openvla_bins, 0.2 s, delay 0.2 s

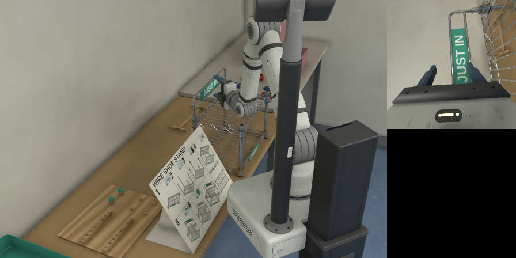R 99 -182 1976, -48 -44 76, 4 85 52, 76. Base. Camera 1196, -3 -86 -51

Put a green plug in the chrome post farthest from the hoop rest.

118 135 106 125 122 110 89 128 128 128
